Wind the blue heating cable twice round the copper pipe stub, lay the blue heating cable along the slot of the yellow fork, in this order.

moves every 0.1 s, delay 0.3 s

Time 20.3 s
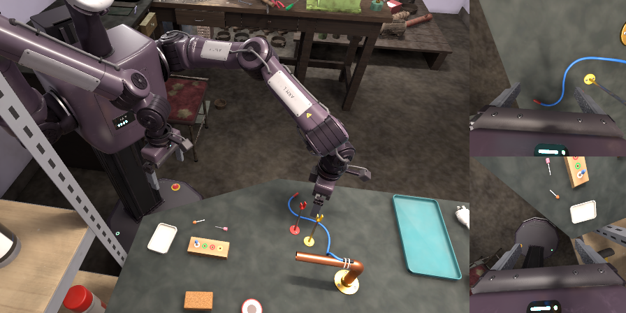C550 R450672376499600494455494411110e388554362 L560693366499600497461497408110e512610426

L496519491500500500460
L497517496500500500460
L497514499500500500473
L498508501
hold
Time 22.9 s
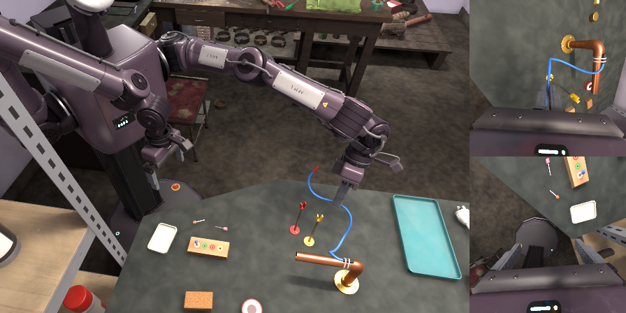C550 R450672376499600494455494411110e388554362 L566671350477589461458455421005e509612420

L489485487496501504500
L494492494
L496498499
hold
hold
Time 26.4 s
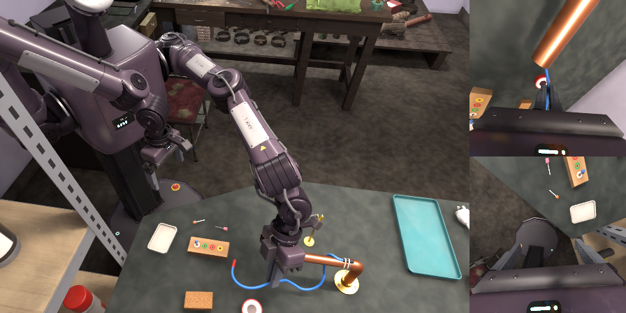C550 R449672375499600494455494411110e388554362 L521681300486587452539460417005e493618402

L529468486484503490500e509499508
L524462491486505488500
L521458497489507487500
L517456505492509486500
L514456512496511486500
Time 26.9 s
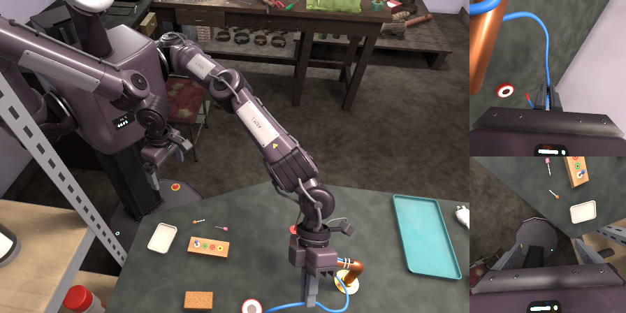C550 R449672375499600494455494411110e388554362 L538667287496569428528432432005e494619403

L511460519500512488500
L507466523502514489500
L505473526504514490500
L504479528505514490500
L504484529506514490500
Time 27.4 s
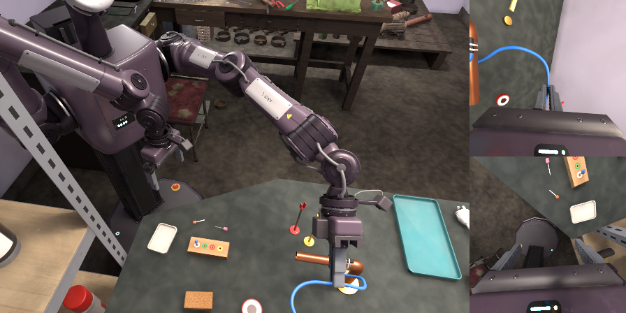C550 R449672376499600494455494411110e388554362 L546646291498563423500423437005e498610408

L504487530506514491500
L503490530506514491500
L502494530507514491500
L502497530507514491500
L502499529507514490500
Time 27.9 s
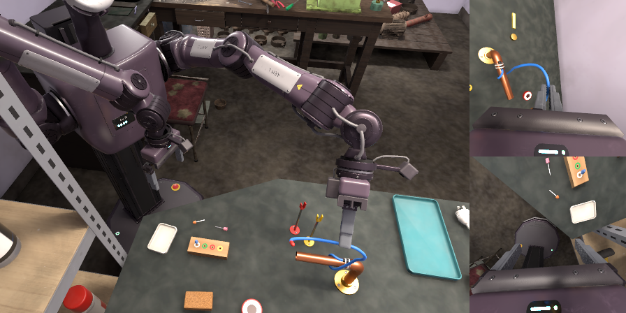C550 R449672376499600494455494411110e388554362 L550634307490572432465433434005e501600415

L503502529507514490500
L503505529506513490500
L503508528506513490500
L504509527506513489500
L504512525506513489500
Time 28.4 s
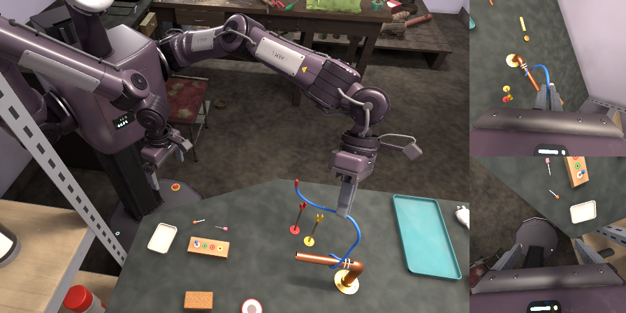C550 R449672376499600494455494411110e388554362 L552634322488583445436451440005e502592421

L503513525507513489500
L503516525508513490500
L504517524508513490500
L504520523508514491500
L505521522508514491500
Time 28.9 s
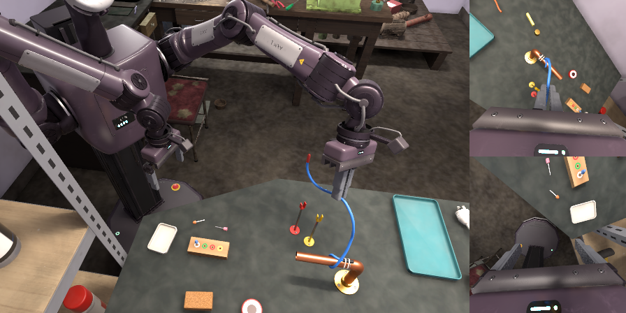C550 R450672376499600494455494411110e388554362 L555641337493591458415473455005e502586427

L505524521508514492500
L505524520508515492500
L504526519508515493500
L504529517509514494500
L504533513510514494500
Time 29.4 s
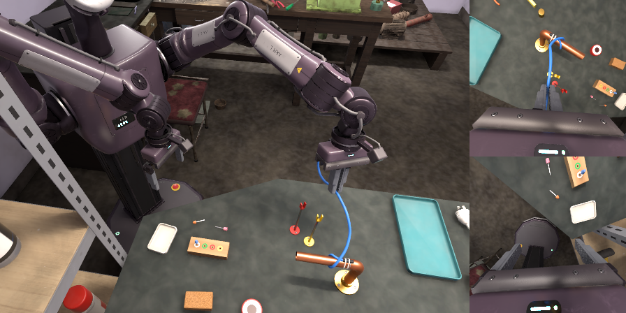C550 R450672376499600494455494411110e388554362 L559653349500596473403493477005e502587427

L504537509510513494500
L503539506509511494500
L502538505508510496500
L502530511507506498500e502530485
L503522519505502500500e506524495
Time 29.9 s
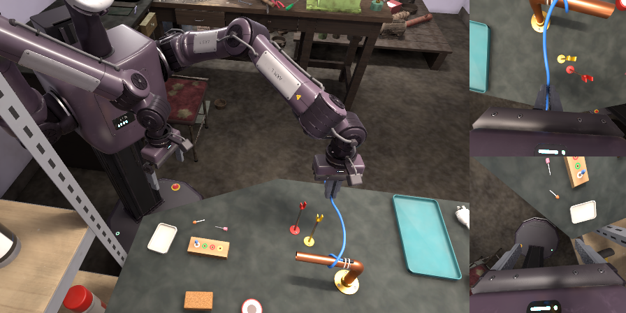C550 R450672376499600494455494411110e388554362 L562672356506599490400506504005e504595422

L503513526503500502500e509514504
L504508531503499503500e510506511
L505506534503499504500
L506505534503498503500
L505504526503498502500
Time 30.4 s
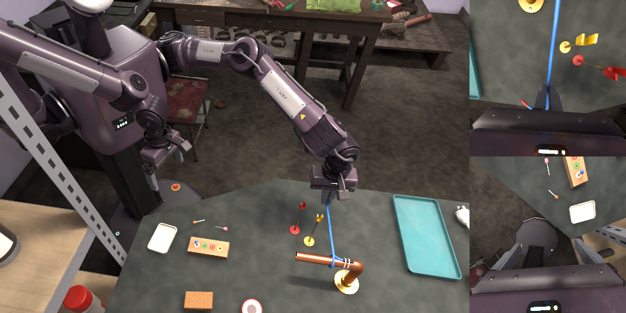C550 R449672375499600494455495411110e388554362 L563684361506600497401506513005e507605420

L502503517
hold
hold
hold
hold
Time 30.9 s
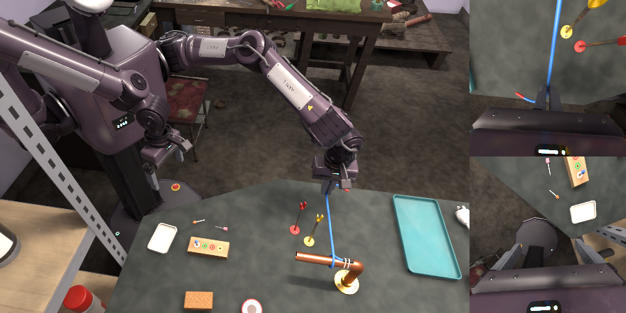C550 R449672375499600494456495411110e388554362 L565685369501600498401502513005e511604426

L502494503501492499500
L502485496500486498500
L500480489498483498500
L498477482496482498500
L496477478496483497500
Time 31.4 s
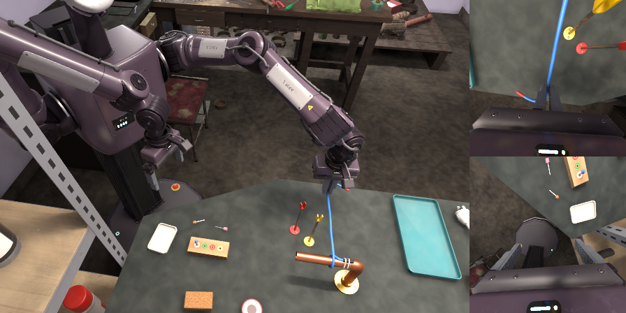C550 R449672376499600494456495411110e388554362 L565683369502600498400502505005e510604425

L495478478495483497500
L495479480495482497500e491496491
L496480483494483498500e492494493
L495483485492484501500e495497495
L495485486490485505500e498502497
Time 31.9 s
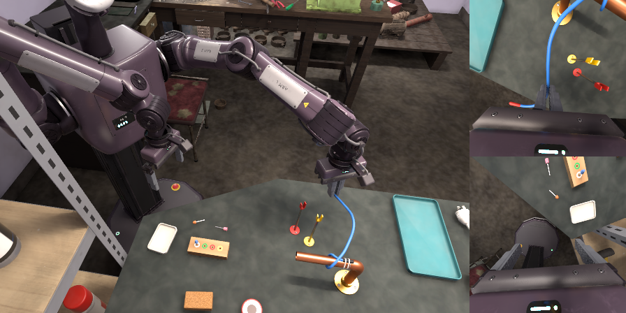C550 R449672375499600494455494411110e388554362 L565671358508599492404506472005e505604417

L495488486490486507500e498504496
L493489485491487508500e498503496
L492490485491487509500e497505495
L492490486492488510500e496509492
L491492487492488511500
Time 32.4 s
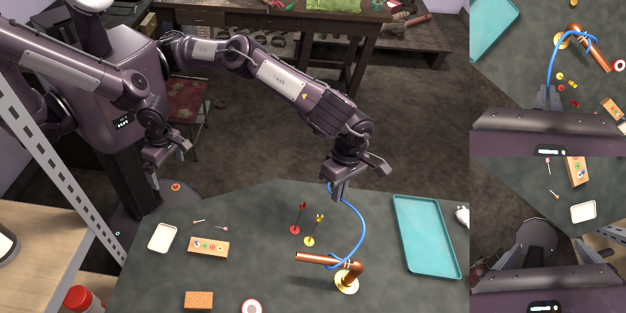C550 R450672376499600494455494411110e388554362 L563663348505598479417493445005e502602416

L490493487493488512500e500507497
L488494486495487511500e500504498
L485494485497486510500e498501498
L483496485498485510500e497503496
L481498485500484510500e494505492
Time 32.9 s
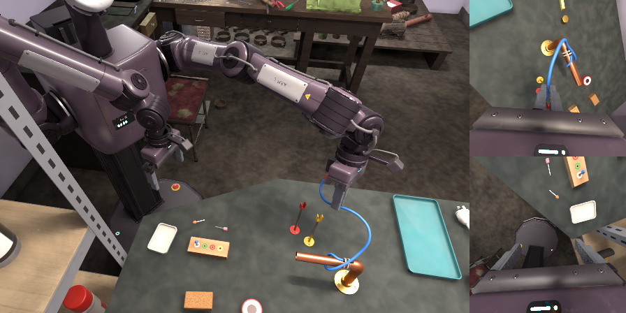C550 R450672376499600494455494411110e388554362 L559659340492594465437468429005e502605413

L480502486503484509500e493503492
L478504488505484507500e492502491
L476507491506484506500
L474510493508484505500
L472514496509485505500e490502491
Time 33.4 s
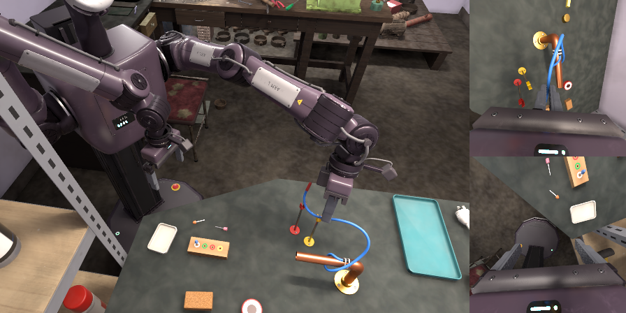C550 R450672376499600494455494411110e388554362 L550658331486592463467461414005e499605411

L471519499509486505500e494501495
L470524501508485505500e500501500
L468529501507484505500e507502505
L470532497504483504500e512507508
L473532491501482503500e512514506
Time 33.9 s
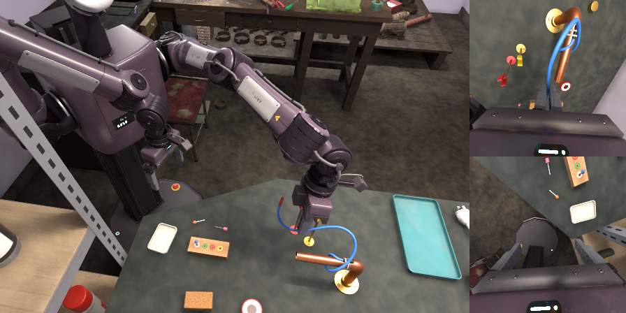C550 R449672375499600494455494411110e388554362 L536666327486595474498473404005e495606406

L476530482498483503500e508520501
L480526473495484502500e503522496
L487512462490487500500
L497497454486491499500
L510486455484496497500
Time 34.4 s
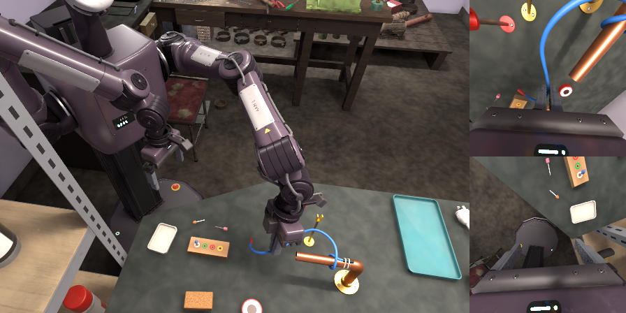C550 R449672376499600494455494411110e388554362 L523682322487596473528478407005e500610410

L521481460483499496500
L532478468483501494500
L537476475483504492500e490511492
L536471483484506490500e501505500
L532465490486507489500e509498506
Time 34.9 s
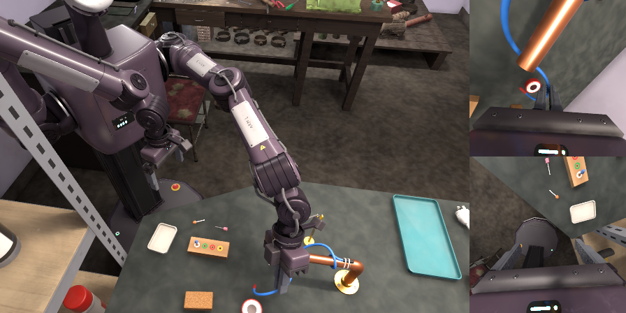C550 R449672375499600494455494411110e388554362 L526680297495585447540453421005e494618403

L527460499489509489500e512491510
L520459508493512489500
L513462516498514489500
L507470522502515490500
L505478525505515490500
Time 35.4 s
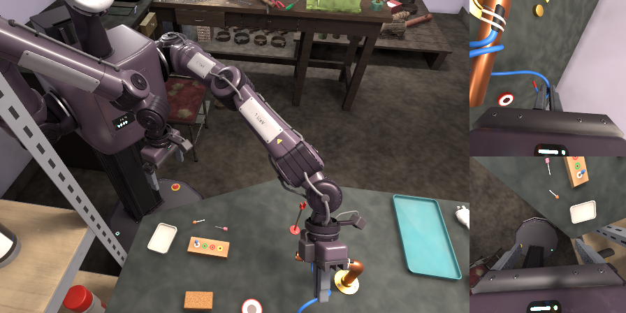C550 R449672375499600494455494411110e388554362 L544663290500570428519429432005e495618404

L503484526506515491500
L502488525506515491500
L502491526506515491500
L501493526507515491500
L501494525507514491500
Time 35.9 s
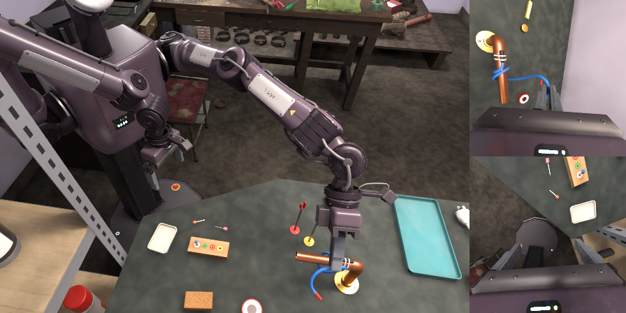C550 R449672376499600494455494411110e388554362 L548650301494574433485433427005e499607410

L500497524506514490500
L501499524506515490500
L501500523506515490500
L501501522506514490500e499495502
L501503521506514490500e498497499
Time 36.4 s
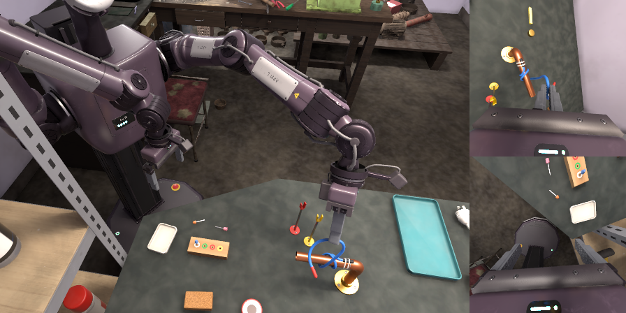C550 R449672376499600494455494411110e388554362 L550647314491583445453448429005e501599415

L500504519506514490500e497497498
L500504518507513490500e496497497
L500505518507513489500e495498496
L499507517507513489500e495498496
L499507516507513489500e495499496
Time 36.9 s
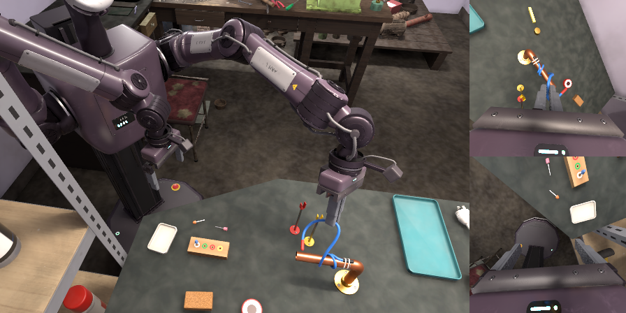C550 R450672376499600494455494411110e388554362 L551649325494590458426468440005e500594418

L499508516508513490500e495500495
L498508515508514491500e495501494
L498508514508514491500e495501493
L499509514509514492500e495502493
L499510515509514492500e496503492
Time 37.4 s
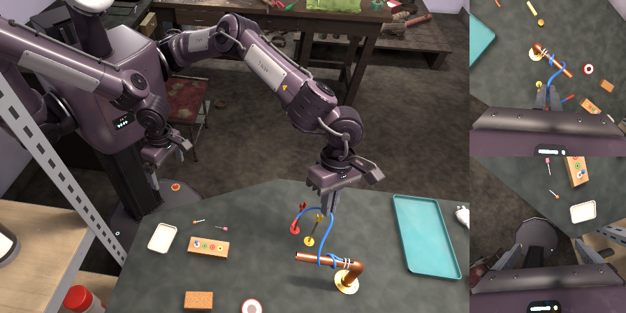C550 R449672376499600494455494411110e388555362 L552653334504596471409491459005e498591418

L499510516509514493500e497504494
L498511517509515494500e498504496
L499512518509515494500e499503497
L500511519509512496500e500504497
L501510518508510498500e500506495
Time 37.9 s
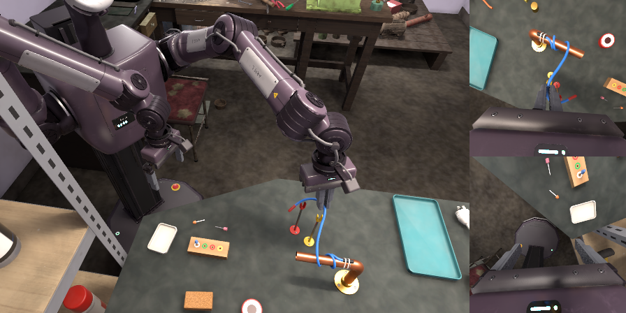C550 R449673375499600494455494411110e388554362 L552659341512598485401510486005e496590417

L501505514505505499500e500505496
L501500510
L502497510
hold
L502498509
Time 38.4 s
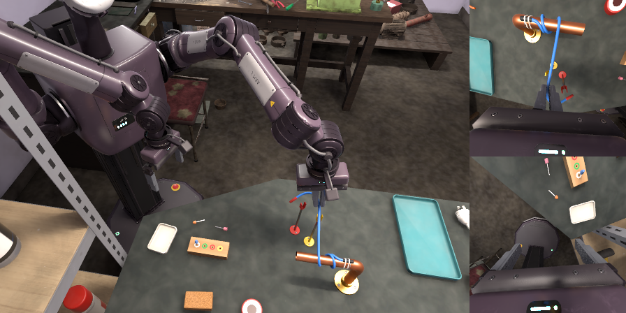C550 R449673375499600494455495411110e388555362 L551664346515599494401515507005e497590417

hold
hold
L504502508502499500500
L507506509503499500500
L506510510503498500500e501522486
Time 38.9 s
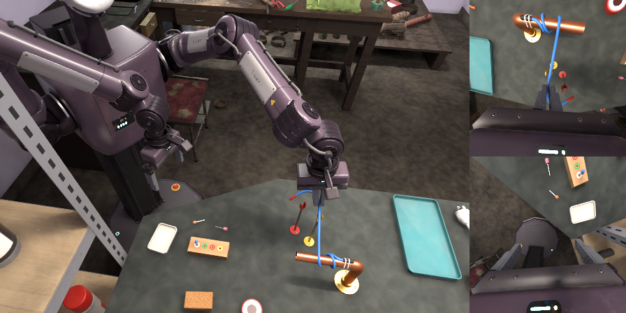C550 R449672375499600494456495411110e388554362 L552664347515599493401515507005e497590417

L503513511503498501500e503521489
L502515513503498501500e504516495
L502515516503498501500e504509499
L503513519e505505503
L504510520502498501500e507505505
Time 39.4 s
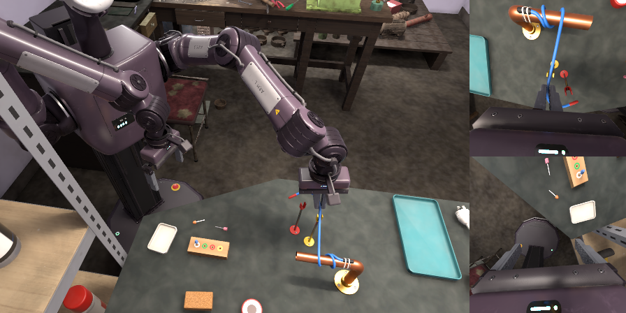C550 R449672375499600494455495411110e388554362 L553670347513599496401514508005e498596414

L503507518
hold
hold
hold
hold
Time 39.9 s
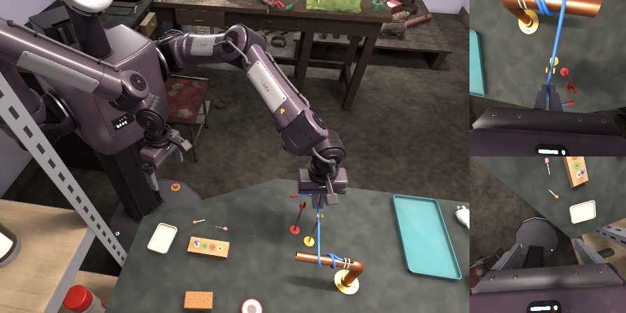C550 R449672375499600494455495411110e388554362 L553674351512599496401512508005e502597418

L499501505
L496500501502498500514
L496500500
hold
L498500501
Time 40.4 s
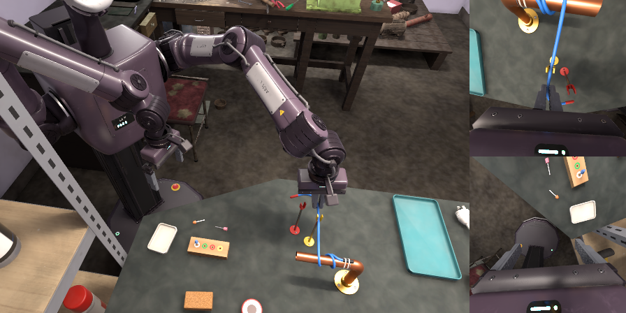C550 R449672375499600494456495411110e388554362 L553674351512599497401512507005e501597417

hold
L498499500
L498497501500500500500
L498489503
L498480506500500500540
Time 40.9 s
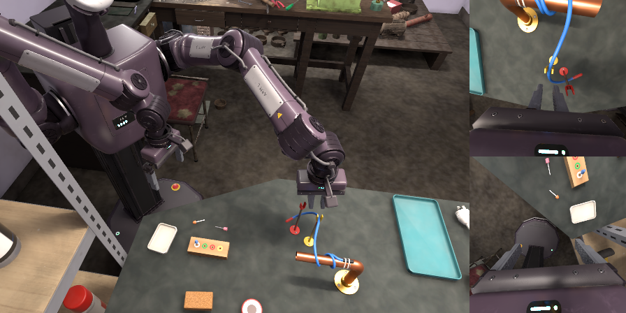C550 R449672375499600494455494411110e388554362 L553674350512599498401512506019e500598415

L497473512
L497469515
L496467518499500500500
L495466521498500501500
L495467522498500501500
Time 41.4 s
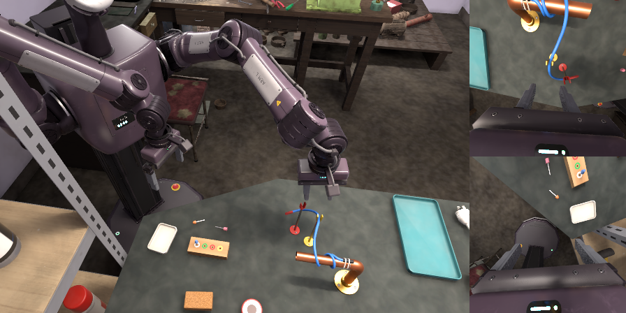C550 R449672375499600494455494411110e388554362 L552665353512599498401512507055e499594417

L495470521498500500500
L496476517498500500500
L497483512
L497492506499500501500
hold
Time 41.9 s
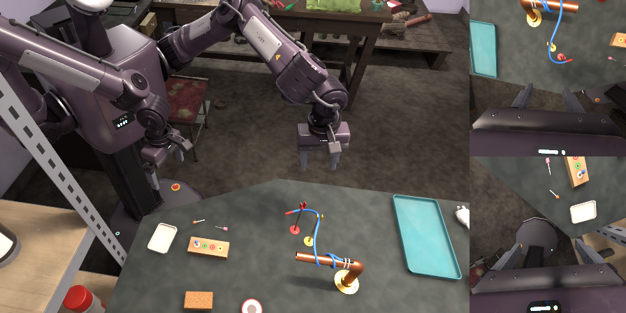C550 R449672376499600494455494411110e388554362 L550647364512599494401512506059e499581430

hold
hold
hold
hold
L499499500
L500499500
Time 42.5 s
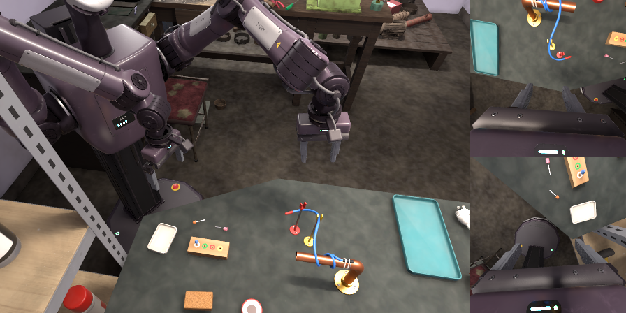C550 R450672376499600494455494411110e389554362 L550644366511599493401511506059e500578434

hold
hold
hold
hold
hold
hold
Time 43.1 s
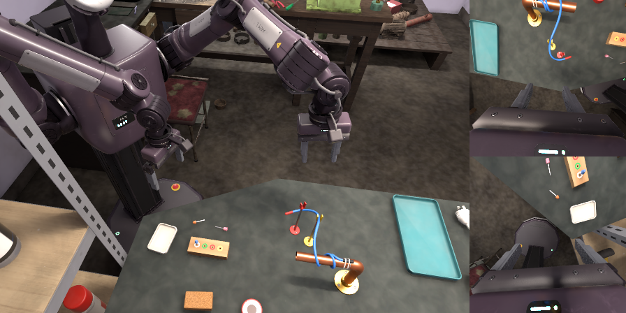C550 R450672376499600494455494411110e389554362 L550644366511599493401511506059e499579434

hold
hold
hold
hold
hold
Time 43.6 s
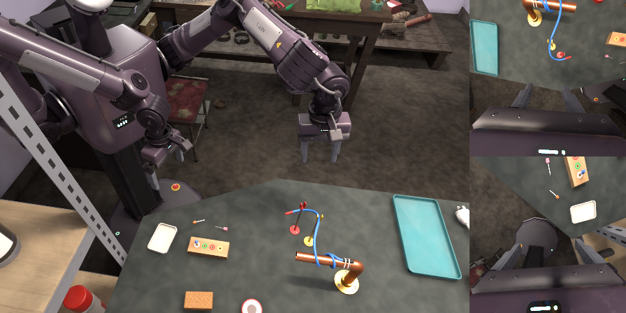C550 R450672376499600494455494411110e388554362 L550644366511599493401511506059e499579434

done
